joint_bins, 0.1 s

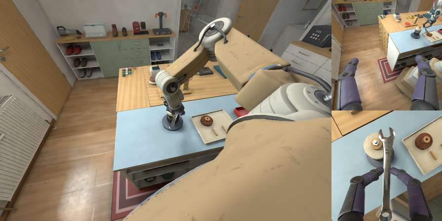R joints 99 38 -130 114 -73 -25 -43, 355 -379 1062, 22 -38 -90, -87 -50 0, 12, tips 0 -14 146, 0 14 147. L joints 78 111 -60 103 -61 52 154, 296 492 1345, 55 -66 -51, -73 -68 8, 126, tips 0 75 146, 0 -74 147. Torso joints 713. Base. Head -42 48. Camera 57 -25 1584, 50 -46 -74, -67 -74 1

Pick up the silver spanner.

127 129 128 130 130 126 127 0 128 128 128 128 128 128 128 128 128 128 128 128 128 255 128 128 128 128 128 128 128 128 128 128 128 128
